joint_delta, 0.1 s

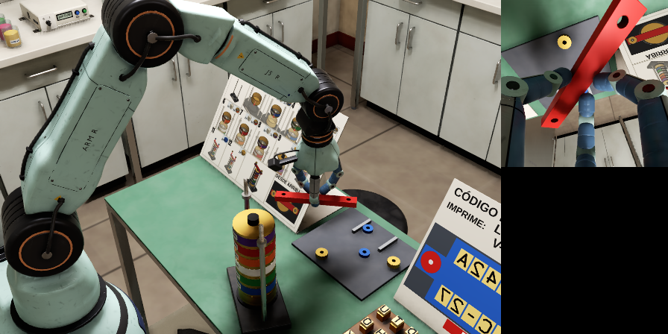R joints 14 26 100 9 47 -62, 512 -106 178, 10 7 -99, 74 67 12, 22, tips 0 -23 146, 14 11 144, -13 11 144. Torso joints 321. Base. Camera -131 -763 922, 47 65 -59, 79 -61 -4

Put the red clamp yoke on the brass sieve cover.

R501459533490499596485t500508497i497496498m503495498 B500500500
